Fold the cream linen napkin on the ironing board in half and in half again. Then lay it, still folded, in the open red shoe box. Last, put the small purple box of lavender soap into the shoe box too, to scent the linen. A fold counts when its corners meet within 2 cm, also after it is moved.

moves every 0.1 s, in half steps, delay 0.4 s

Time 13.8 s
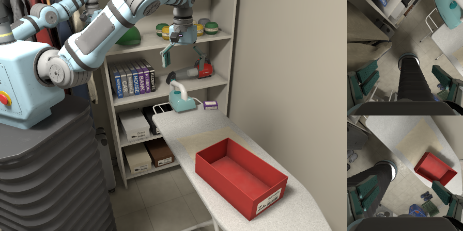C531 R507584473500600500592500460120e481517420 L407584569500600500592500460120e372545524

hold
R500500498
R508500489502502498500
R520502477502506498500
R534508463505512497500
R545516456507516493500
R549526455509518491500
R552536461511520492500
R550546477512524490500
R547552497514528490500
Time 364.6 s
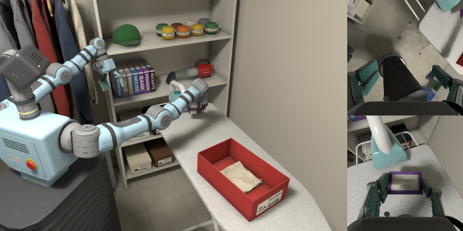C531 R525665547499579562600500502075e482633473 L421640558529593479580465452120e370605524

R500454500e500454500 L500454500e500456500
R500456500e500454500 L500454500e500456500
R500458500e500458500 L500458500e500458500
R500466500e500464500 L500466500e501470504
R500476500e500476500 L500478500e501484504
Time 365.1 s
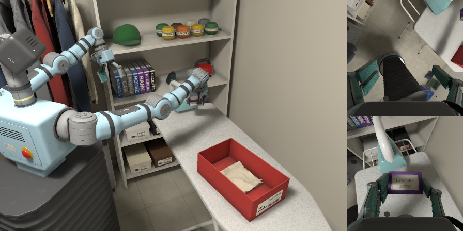C531 R525653547499579562600500502075e482621473 L421628558529593479580465452120e370593524

Le502494502
hold
hold
hold
hold
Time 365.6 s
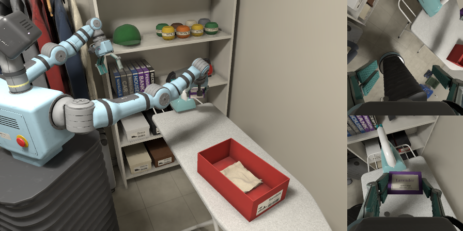C531 R525643547499579562600500502075e482611472 L421618558528594479580465452120e371584525

R503496482495508503500 L498498500
R509496465493516507500
R514496449490522511500
R519496438488528514500
R520498432486532514500
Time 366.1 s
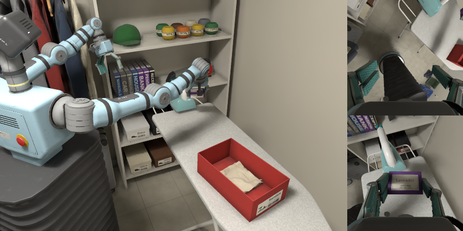C531 R525643547499579561600500501075e482611472 L421618558528594479580465452120e371584525

R520498432484532512500
R520498434484532512500
R520498434484534512500
R520500432484534510500
R520498432486534510500
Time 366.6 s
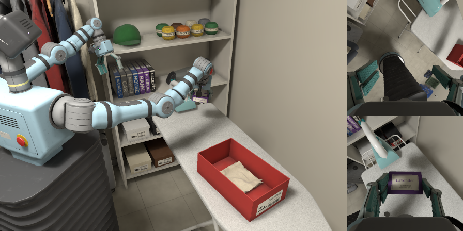C531 R530642532505585553597509476075e485617466 L421618558528594479580465452120e370583525

R522498431490536511500
R523500429492536511500
R521500428496536512500
R521500426500536514500
R523500425502536514500
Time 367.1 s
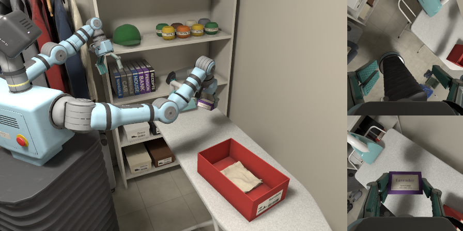C531 R535642515511591540583513446075e489620460 L421618558528593479580465452120e370583525

R523500427502536512500
R523498427499536510500
R521498430495536509500
R520500434493536507500
R520502434490536502500
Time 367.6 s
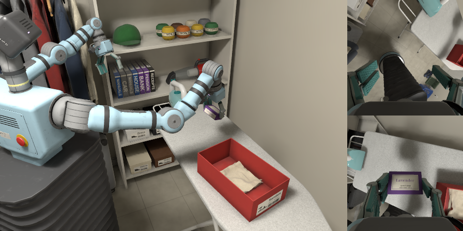C531 R542642496513593535559522422075e494621446 L421618558528593479580465452120e370583525

R520500434490536502500
R518500434490536501500
R518502434490536501500
R520502436490536499500
R520500436490536499500
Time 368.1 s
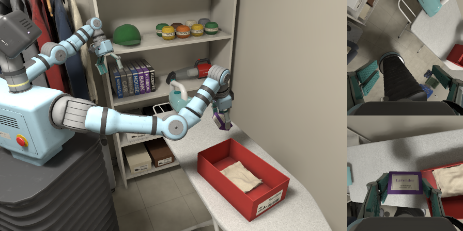C531 R547643477518595525528520406075e497620433 L421618558528593479580465452120e370583525

R520500434490536499500
R520502434488536498500
R517502438488536498500
R517502438486536496500
R519502440485534494500
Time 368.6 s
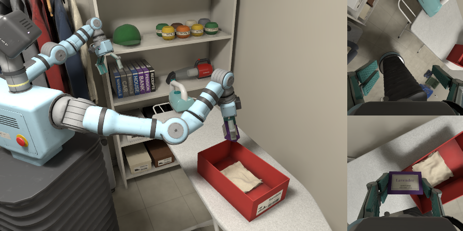C531 R553643460524597510495512401075e498618424 L421618558528593479580465452120e370583525

R518504444483534491500
R516504446483534491500
R517504442483534491500
R519502440485534492500
R521502440485534490500
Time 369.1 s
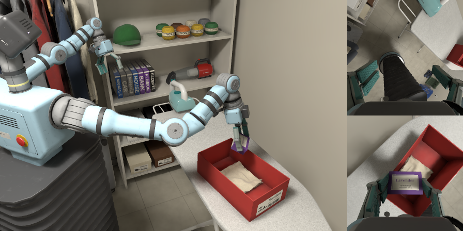C531 R559644443527596491463502407075e498617420 L421618558528594479580465452120e370583525

R518504444486532488500
R516504446484530483500
R516504448483528481500
R516504448485526480500
R515504454489522480500
